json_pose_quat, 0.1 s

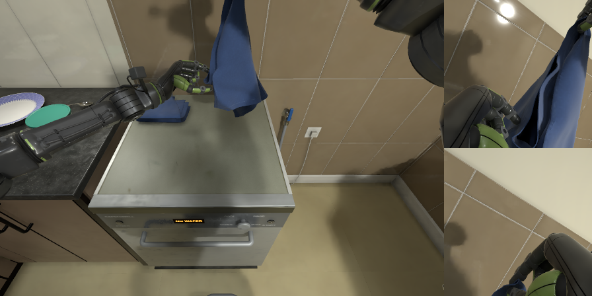R 679 -26 468, 63 1 -78, 77 -20 61, 0, tips 14 38 123, 17 52 124, 7 45 63, -10 43 56, -22 42 51. L 630 43 260, 17 -95 -26, -91 -5 -41, 27, tips 15 -18 124, 15 -76 125, 6 -43 75, -10 -40 66, -21 -39 60. Base. Head 0 46. Camera 105 1 528, 69 0 -72, 0 -100 0
{"right": {"position": [0.679, -0.026, 0.468], "rotation": [0.206, 0.730, 0.597, 0.259], "gripper": 0.000, "thumb": [0.014, 0.038, 0.123], "index": [0.017, 0.052, 0.124], "middle": [0.007, 0.045, 0.063], "ring": [-0.010, 0.043, 0.056], "little": [-0.022, 0.042, 0.051]}, "left": {"position": [0.630, 0.043, 0.260], "rotation": [0.280, 0.485, -0.630, 0.538], "gripper": 0.027, "thumb": [0.015, -0.018, 0.124], "index": [0.015, -0.076, 0.125], "middle": [0.006, -0.043, 0.075], "ring": [-0.010, -0.040, 0.066], "little": [-0.021, -0.039, 0.060]}, "base": [0.000, 0.000, 0.000], "head": [0.000, 0.801]}

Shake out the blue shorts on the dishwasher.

{"right": {"thumb": [0.020, 0.074, 0.104], "index": [0.024, 0.020, 0.104], "ring": [-0.010, 0.042, 0.056], "little": [-0.021, 0.041, 0.052]}, "left": {"gripper": 0.022, "thumb": [0.015, -0.023, 0.124], "index": [0.015, -0.072, 0.125], "ring": [-0.010, -0.040, 0.067]}}
